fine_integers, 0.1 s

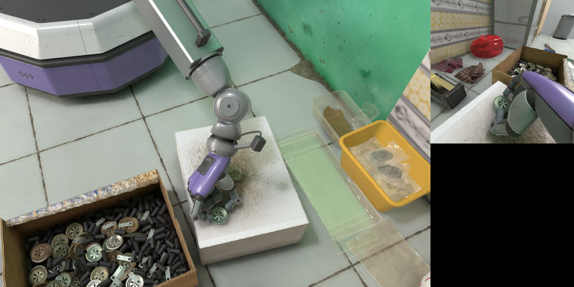R 654 -505 117, 44 -31 -84, -57 -82 0, 12, tips 18 25 104, 18 70 105, 7 33 80, -8 30 72, -17 30 63. Camera 756 -793 816, -21 54 -82, 93 36 0
65432,-50458,11742,27253,-8543,8047,1205,1760,2460,10434,1782,7029,10522,676,3301,7954,-795,2978,7165,-1706,3049,6331

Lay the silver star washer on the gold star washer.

65444,-50464,13105,27245,-8544,8064,0,1740,2800,10315,1835,6645,10399,676,3264,7684,-800,2913,6892,-1627,3063,6212
